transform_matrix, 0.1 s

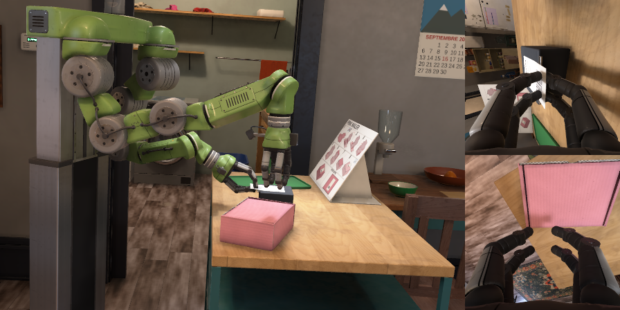R 597 -74 1030, 3 0 -100, 0 100 0, 29, tips 18 -22 146, 18 22 147, -18 23 146, -18 -22 147. L 437 233 929, 82 28 -49, -47 -16 -87, 0, tips 18 6 146, 18 -8 146, -18 -7 147, -18 6 146. Base. Camera 976 -1470 1364, -34 92 -18, 93 35 6
right matrix: -1.000 -0.004 0.027 0.597 -0.004 1.000 -0.002 -0.074 -0.027 -0.002 -1.000 1.030; gripper: 0.029; thumb: 0.018 -0.022 0.146; index: 0.018 0.022 0.147; middle: -0.018 0.023 0.146; ring: -0.018 -0.022 0.147
left matrix: 0.323 -0.468 0.823 0.437 -0.946 -0.157 0.282 0.233 -0.002 -0.870 -0.493 0.929; gripper: 0.000; thumb: 0.018 0.006 0.146; index: 0.018 -0.008 0.146; middle: -0.018 -0.007 0.147; ring: -0.018 0.006 0.146
base: 0.000 0.000 0.000

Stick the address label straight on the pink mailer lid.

right matrix: -1.000 -0.004 0.027 0.597 -0.004 1.000 -0.003 -0.074 -0.027 -0.003 -1.000 1.030; index: 0.018 0.023 0.146; ring: -0.018 -0.023 0.147
left matrix: 0.323 -0.470 0.822 0.437 -0.946 -0.159 0.282 0.234 -0.002 -0.869 -0.496 0.932; thumb: 0.018 -0.003 0.143; index: 0.018 0.004 0.141; middle: -0.018 0.007 0.140; ring: -0.018 -0.004 0.141
